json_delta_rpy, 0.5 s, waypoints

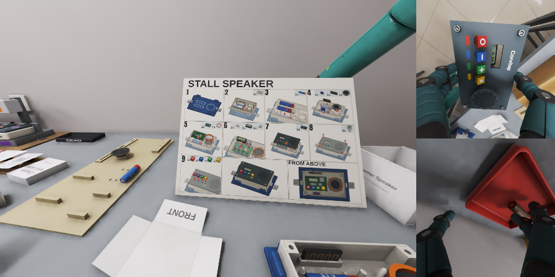R 344 -737 36, 42 -10 -90, 11 99 -5, 116, tips 0 -65 145, 12 81 144, -12 54 146. L 335 269 136, 0 1 -100, 99 -17 0, 97, tips 0 59 145, 12 -55 147, -12 -56 147. Base. Head -46 22. Camera 173 -67 254, 64 -67 -37, -72 -69 0

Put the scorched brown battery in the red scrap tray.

{"right": {"position": {"x": -1.5, "y": 0.3, "z": 23.0}, "rotation": {"roll": 0.4, "pitch": 0.3, "yaw": 3.0}, "grip": 0.72, "thumb": {"thumb_x": 0.0, "thumb_y": 11.1, "thumb_z": 0.1}, "index": {"index_x": 0.0, "index_y": -19.7, "index_z": 3.2}, "middle": {"middle_x": 0.0, "middle_y": -14.6, "middle_z": 1.0}}, "left": {"position": {"x": 0.1, "y": 0.0, "z": 0.8}, "grip": 0.65, "thumb": {"thumb_x": 0.0, "thumb_y": -43.9, "thumb_z": -6.0}, "index": {"index_x": 0.0, "index_y": 35.9, "index_z": -2.9}, "middle": {"middle_x": 0.0, "middle_y": 36.1, "middle_z": -2.9}}, "base": {"forward": -0.2, "left": 0.0, "turn_left": 0.0}}
